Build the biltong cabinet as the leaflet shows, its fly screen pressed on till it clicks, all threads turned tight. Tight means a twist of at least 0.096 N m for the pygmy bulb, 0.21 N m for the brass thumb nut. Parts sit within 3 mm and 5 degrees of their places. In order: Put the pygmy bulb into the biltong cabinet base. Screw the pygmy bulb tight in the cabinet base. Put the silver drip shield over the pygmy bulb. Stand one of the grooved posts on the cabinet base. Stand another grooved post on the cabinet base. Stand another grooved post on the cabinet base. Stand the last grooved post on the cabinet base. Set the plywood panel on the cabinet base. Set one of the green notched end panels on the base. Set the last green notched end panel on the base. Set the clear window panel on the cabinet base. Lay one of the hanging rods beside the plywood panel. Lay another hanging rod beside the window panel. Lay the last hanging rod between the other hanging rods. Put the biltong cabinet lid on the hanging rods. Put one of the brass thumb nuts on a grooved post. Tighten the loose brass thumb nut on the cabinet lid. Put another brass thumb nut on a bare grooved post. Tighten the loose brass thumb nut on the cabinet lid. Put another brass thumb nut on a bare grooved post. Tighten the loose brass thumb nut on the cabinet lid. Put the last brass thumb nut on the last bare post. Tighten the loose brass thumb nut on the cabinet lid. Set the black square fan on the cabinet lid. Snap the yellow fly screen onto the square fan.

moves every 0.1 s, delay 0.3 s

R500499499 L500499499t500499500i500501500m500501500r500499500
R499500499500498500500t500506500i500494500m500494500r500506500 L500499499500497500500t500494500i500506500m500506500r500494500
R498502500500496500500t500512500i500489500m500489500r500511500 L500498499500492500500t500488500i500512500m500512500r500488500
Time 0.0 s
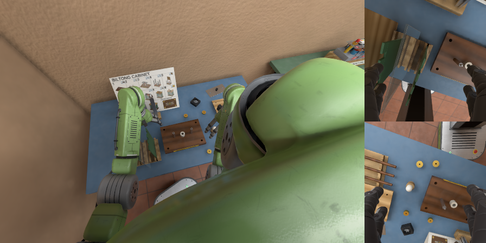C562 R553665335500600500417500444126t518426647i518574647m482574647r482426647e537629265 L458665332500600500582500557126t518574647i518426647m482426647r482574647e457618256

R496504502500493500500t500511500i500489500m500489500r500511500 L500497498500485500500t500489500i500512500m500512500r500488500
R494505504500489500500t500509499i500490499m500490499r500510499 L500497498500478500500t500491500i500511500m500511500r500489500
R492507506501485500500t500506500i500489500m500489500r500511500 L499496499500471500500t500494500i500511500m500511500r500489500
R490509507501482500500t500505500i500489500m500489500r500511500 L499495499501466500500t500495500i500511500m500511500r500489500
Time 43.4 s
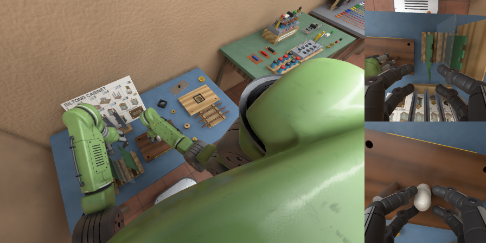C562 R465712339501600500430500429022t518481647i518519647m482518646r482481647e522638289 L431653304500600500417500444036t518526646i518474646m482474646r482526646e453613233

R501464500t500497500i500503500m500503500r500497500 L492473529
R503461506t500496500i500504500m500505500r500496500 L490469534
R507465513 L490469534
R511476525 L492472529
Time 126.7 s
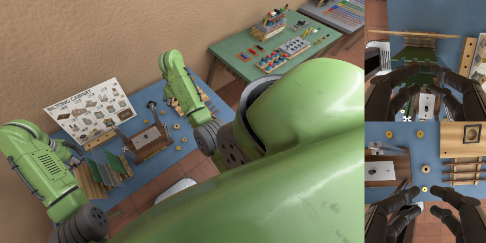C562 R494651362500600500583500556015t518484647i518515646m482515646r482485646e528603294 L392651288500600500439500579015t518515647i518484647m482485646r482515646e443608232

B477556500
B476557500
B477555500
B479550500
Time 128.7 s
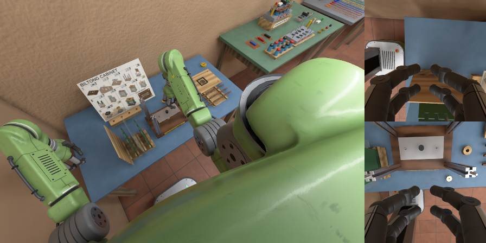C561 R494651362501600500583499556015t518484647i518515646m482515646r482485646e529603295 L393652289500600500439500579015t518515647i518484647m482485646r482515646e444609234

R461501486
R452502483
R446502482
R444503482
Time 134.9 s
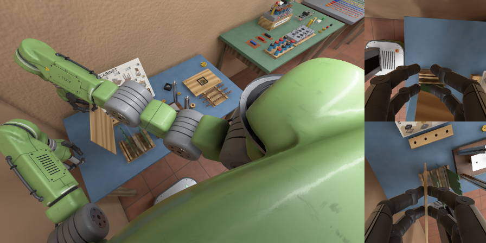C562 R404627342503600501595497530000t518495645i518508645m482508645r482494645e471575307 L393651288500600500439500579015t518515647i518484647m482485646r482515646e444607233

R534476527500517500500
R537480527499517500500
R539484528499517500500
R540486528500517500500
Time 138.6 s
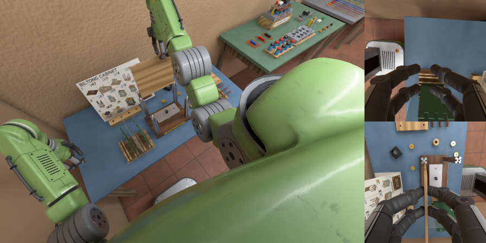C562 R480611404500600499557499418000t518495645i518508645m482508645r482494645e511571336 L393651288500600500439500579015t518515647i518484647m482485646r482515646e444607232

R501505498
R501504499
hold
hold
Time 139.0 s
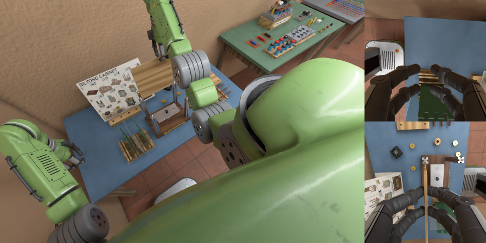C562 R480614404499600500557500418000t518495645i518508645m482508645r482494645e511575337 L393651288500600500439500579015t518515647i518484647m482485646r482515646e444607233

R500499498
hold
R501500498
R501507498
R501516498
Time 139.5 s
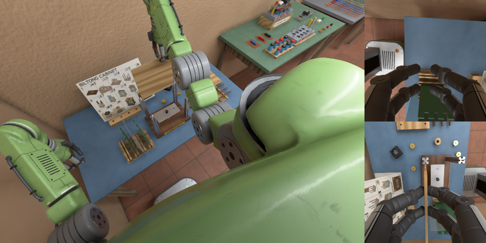C562 R480615404499600500557500418000t518495645i518508645m482508645r482494645e511576336 L393651288500600500439500579015t518515647i518484647m482485646r482515646e444607232

R500527498
R500536499
R501543499
R501543498
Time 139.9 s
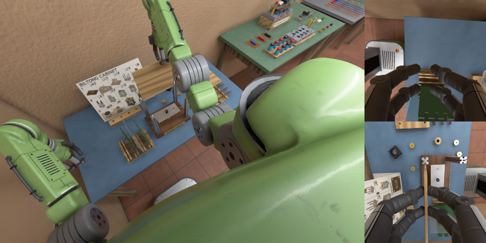C562 R480620404499600500557500418000t518495645i518508645m482508645r482494645e511579336 L393651288500600500439500579015t518515647i518484647m482485646r482515646e444607233

R501543498
R500543498
R500543498
R500542498
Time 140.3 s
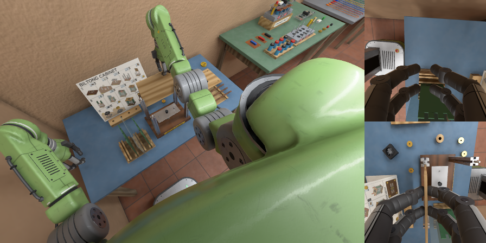C562 R480639404500600499557500418000t518495645i518508645m482508645r482494645e512591335 L393651288500600500439500579015t518515647i518484647m482485646r482515646e444607232

R501538499
R501532499
R501524499
R500517498
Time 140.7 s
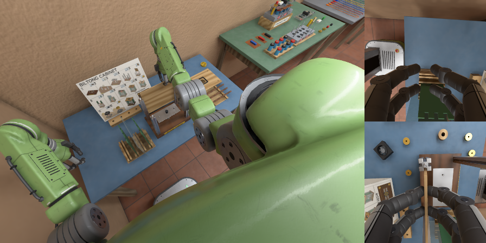C562 R480658404500600499557499418000t518495645i518508645m482508645r482494645e512601334 L393651288500600500439500579015t518515647i518484647m482485646r482515646e444607233

R500511498
R500507498
R501503499
hold
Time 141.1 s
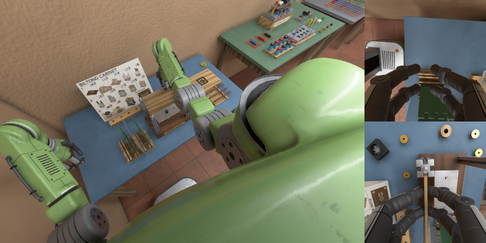C562 R480668404499600499557500418000t518495645i518508645m482508645r482494645e512605333 L393651288500600500439500579015t518515647i518484647m482485646r482515646e444607232

hold
R501499499t500518490i500473484m500473484r500527484
R501498499t500501500i500499500m500499500r500501500
Rt500499500i500501500m500501500r500499500
R501497499t500499500i500501500m500501500
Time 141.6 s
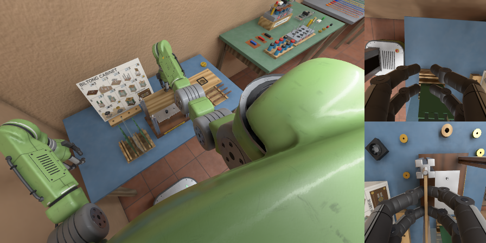C562 R480669404499600500557500418000t518495645i518508645m482508645r482494645e512606334 L393651288500600500439500579015t518515647i518484647m482485646r482515646e444607233

Rt500499499i500501499m500501499r500499499
Rt500498499i500501499m500501499r500498499
Rt500494500i500505500m500505500r500493500
Rt500493501i500506501m500506501r500493501
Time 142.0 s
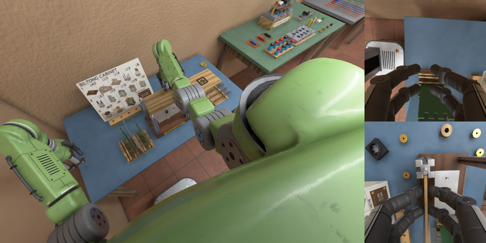C562 R480669404499600499557500418003t518492646i518511646m482511646r482492646e512606333 L393651288500600500439500579015t518515647i518484647m482485646r482515646e444607233

Ri500504501m500504501
hold
hold
hold
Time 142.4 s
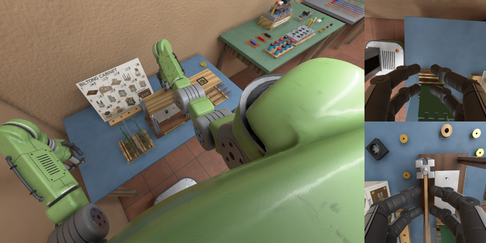C562 R480668404499600500557500418014t518486646i518515646m482515646r482486646e512606333 L393651288500600500439500579015t518515647i518484647m482485646r482515646e444607233

R500492498
R501483498
R501472499
R501467498
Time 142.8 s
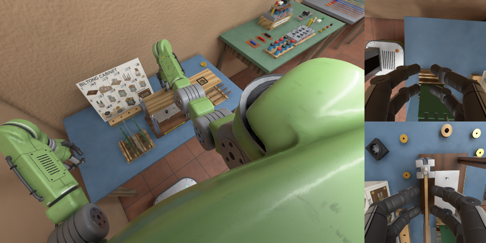C562 R480668404499600499557500418016t518484646i518516646m482516646r482484646e512606333 L393651288500600500439500579015t518515647i518484647m482485646r482515646e444607233

R498468497
R495474493500501500500
R486480483500509499500
R476485472499518499500
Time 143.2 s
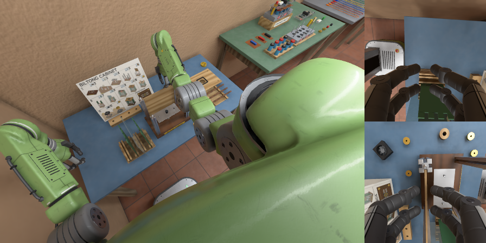C562 R480657404499600500557501418016t518484646i518516646m482516646r482484646e512603333 L393651288500600500439500579015t518515647i518484647m482485646r482515646e444607233

R467492462499526500500
R462499456500531500500
R459505453500534500500
R458506454500535500500
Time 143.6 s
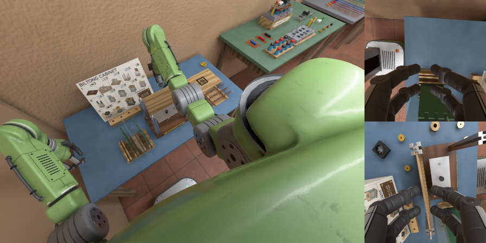C562 R472649396499600500542500409016t518484646i518516646m482516646r482484646e510602330 L393651288500600500439500579015t518515647i518484647m482485646r482515646e444607233

R459507455499535500500
R460508456499535500500
R460509456499535500500
R460508456500534500500
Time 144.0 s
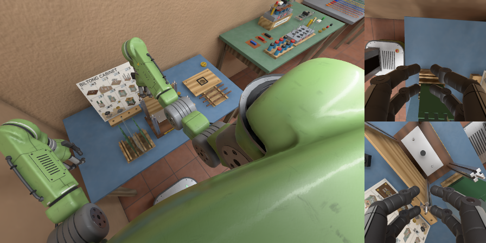C562 R455651377500600501493501400016t518484646i518516646m482516646r482484646e504609320 L393651288500600500439500579015t518515647i518484647m482485646r482515646e444607233

R463508458500532501500
R468508462500529501500
R475508469499524501500
R480507476499519501500
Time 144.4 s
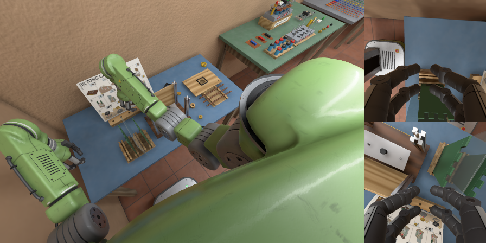C562 R438655358500600501446501416016t518484646i518516646m482516646r482484646e496613311 L393651288500600500439500579015t518515647i518484647m482485646r482515646e444607233

R488505485500513501500
R494503491500508500500
R498500495
R500499498
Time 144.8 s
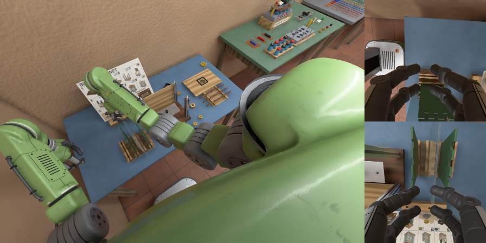C562 R427658346500600500421500438016t518484646i518516646m482516646r482484646e491616306 L393651288500600500439500579015t518515647i518484647m482485646r482515646e444607233

hold
hold
hold
hold
R503499501
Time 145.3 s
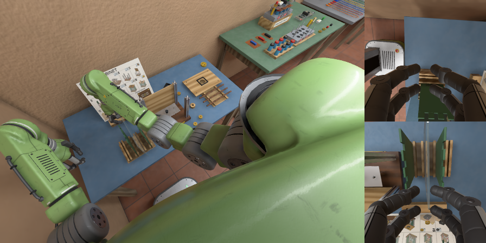C562 R426659344500600500419500442016t518484646i518516646m482516646r482484646e489616304 L393651288500600500439500579015t518515647i518484647m482485646r482515646e444607233

hold
hold
hold
B497498500
B487492500
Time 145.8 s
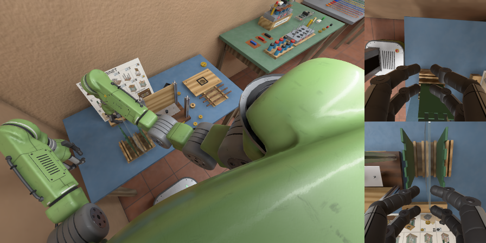C562 R426659345500600500419500442016t518484646i518516646m482516646r482484646e490616305 L393651288500600500439500579015t518515647i518484647m482485646r482515646e444607233

B474484500
B464478500
B462476500
B468480500
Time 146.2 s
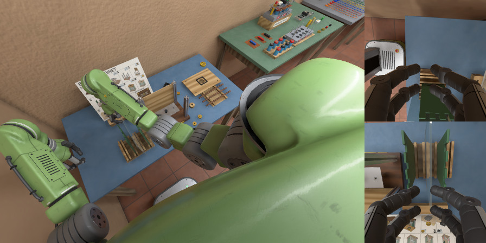C562 R428660344501600500419501442016t518484646i518516646m482516646r482484646e491616304 L394651288501600500439500579015t518515647i518484647m482485646r482515646e445607232

B481488500
hold
hold
hold
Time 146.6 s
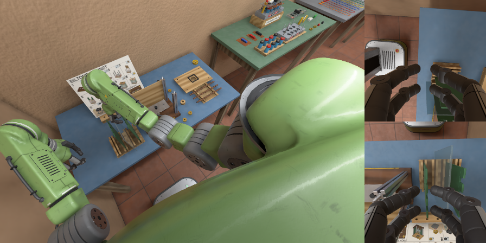C561 R425658345499600501419500442016t518484646i518516646m482516646r482484646e485616307 L392649289499600501439499579015t518515647i518484647m482485646r482515646e439607235

R497502501
hold
hold
hold
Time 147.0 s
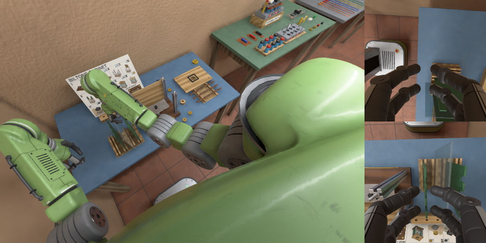C562 R427660344501600500419501442016t518484646i518516646m482516646r482484646e492615304 L394652288501600500439501579015t518515647i518484647m482485646r482515646e446607232

hold
hold
hold
R495507503501500499500
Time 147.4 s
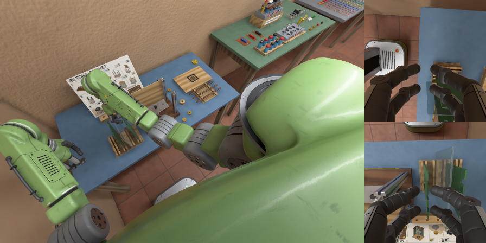C561 R426659345500600500419500442016t518484646i518516646m482516646r482484646e488616305 L393650288499600501439499579015t518515647i518484647m482485646r482515646e443607234

R494513504502500498500
R496517503502500498500 L504498497
R497519503
R499521502501500499500
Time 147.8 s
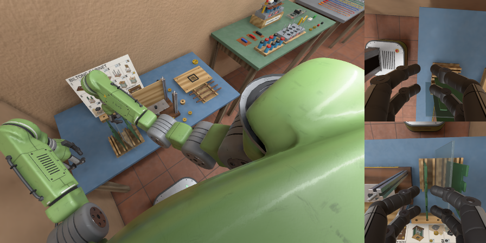C562 R426661345502600501419502442016t518484646i518516646m482516646r482484646e490616304 L393651288500600500439500579015t518515647i518484647m482485646r482515646e445607233

R500520501t500502500i500498500m500498500r500502500
R501516500t500504500i500496500m500496500r500505500
R501512500t500504500m500496500
Rt500504500i500496500m500496500r500505500
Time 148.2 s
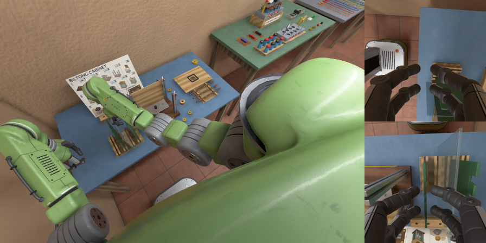C562 R423670347504600503419505442016t518484646i518516646m482516646r482484646e486615306 L393651288500600500439500579015t518515647i518484647m482485646r482515646e444607233

R502501499t500504500i500496500m500496500r500505500
Rt500504500i500496500m500496500r500505500
Rt500504500i500496500m500495500r500505500
Rt500501500i500499500m500499500r500501500
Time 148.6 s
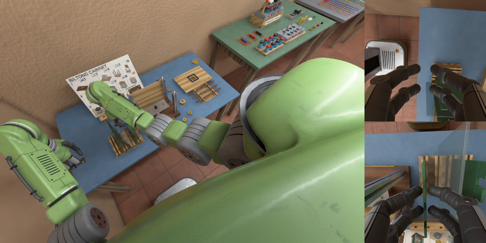C562 R423674347504600503419505442006t518489646i518512646m482511646r482490647e487616305 L393651288500600500439500579015t518515647i518484647m482485646r482515646e444607233

Rt500511494i500483491m500483491r500518490
Rt500523486i500467479m500467478r500533477 L501499500
Rt500530479i500458468m500458467r500542466
R502498499t500528480i500459469m500459468r500541468
R502493499t500528481i500460470m500459469r500540469
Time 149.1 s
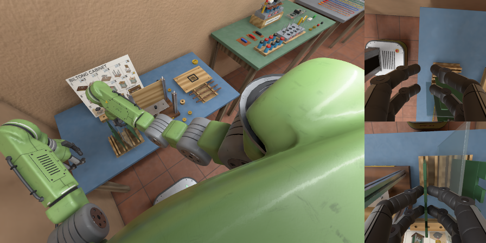C562 R423674347504600503419505442000t518492646i518509646m482509647r482493647e487616305 L393651288500600500439500579015t518515647i518484647m482485646r482515646e444607233

R501486499
R501476500
R501467500
R502459501
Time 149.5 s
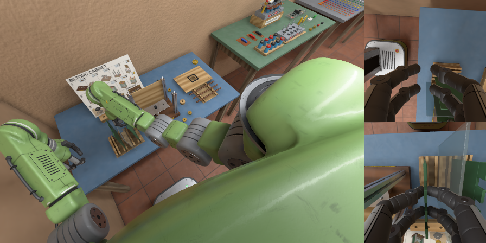C562 R423674347504600503419505442000t518494645i518508645m482508645r482494645e487616305 L393651288500600500439500579015t518515647i518484647m482485646r482515646e444607233

R503454503499500500500
R504452506499500501500
R505450509
R506450511499501500500
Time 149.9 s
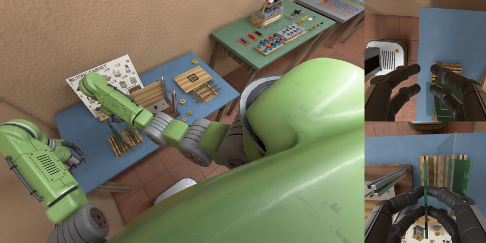C562 R423661347504600503419505442000t518494645i518508645m482508645r482494645e486613306 L393651288500600500439500579015t518515647i518484647m482485646r482515646e444607233

R506450512499501500500
R506451514499501501500
R507453516
R509453518
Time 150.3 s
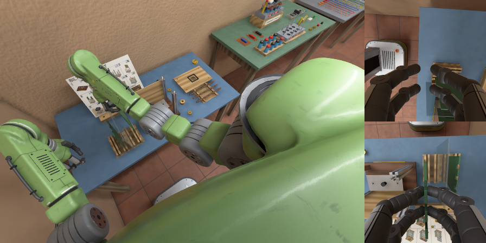C562 R425640351502600502419503442000t518494645i518508645m482508645r482494645e484603310 L393651288500600500439500579015t518515647i518484647m482485646r482515646e444607233

R510455519499501501500
R512460521
R514466523
R517477523
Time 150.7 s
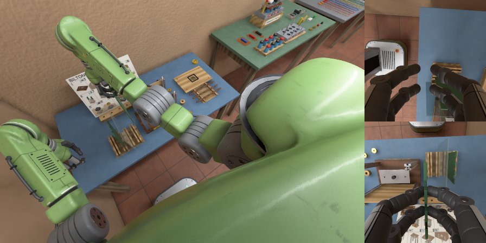C562 R427620358501600501418502443000t518494645i518508645m482508645r482494645e484585314 L393651288500600500439500579015t518515647i518484647m482485646r482515646e444607233

R518487522
R518497519
R515501515
R512503510
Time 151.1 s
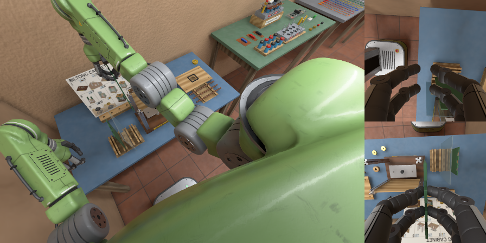C562 R432606367500600500418500443000t518494645i518508645m482508645r482494645e486572320 L393651288500600500439500579015t518515647i518484647m482485646r482515646e444607233

R507502506
R504501502
hold
hold
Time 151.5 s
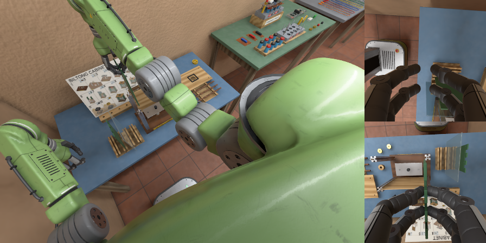C562 R438606374500600500418500443000t518494645i518508645m482508645r482494645e489571323 L393651288500600500439500579015t518515647i518484647m482485646r482515646e444607233

hold
hold
R502499498
hold
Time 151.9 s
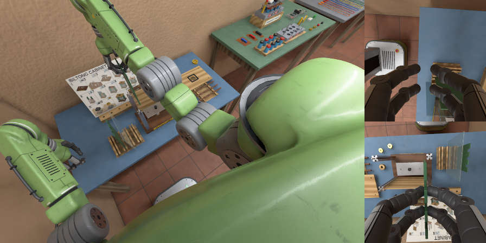C562 R438607375500600500418500443000t518494645i518508645m482508645r482494645e489572324 L393651288500600500439500579015t518515647i518484647m482485646r482515646e444607233

hold
R501498498
Re503488497
hold
R500502497t500527482i500459469
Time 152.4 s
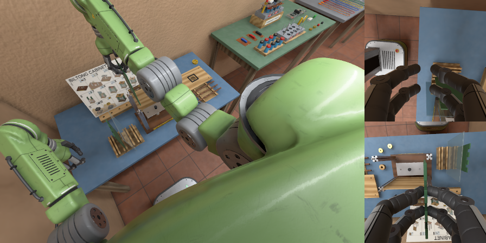C562 R438607375500600500418500443000t518494645i518508645m482508645r482494645e489572324 L393651288500600500439500579015t518515647i518484647m482485646r482515646e444607233

R497507495499500501500
R495510493e497507499
R495510493499499501500e498505498
R497509495e499505498
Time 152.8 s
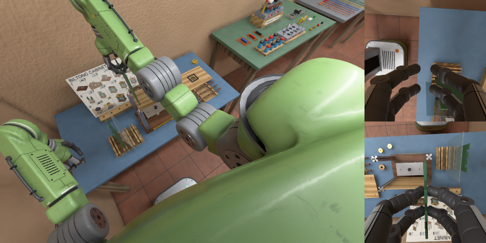C562 R438607375500600500418500443000t518494645i518508645m482508645r482494645e489572323 L393651288500600500439500579015t518515647i518484647m482485646r482515646e444607233

R499507497e499505499
R500506498e500504500
R501506498e500503500
R502506499e501503500
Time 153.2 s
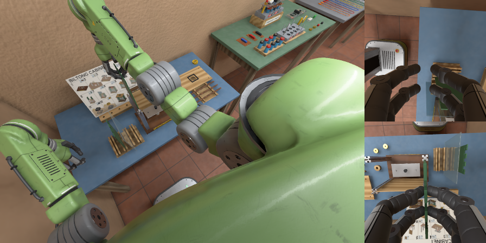C562 R436612372499600498418499443000t518494645i518508645m482508645r482494645e489575322 L393651288500600500439500579015t518515647i518484647m482485646r482515646e444607233

R502505499e500503500
R502503499e499502500
R501501499
hold
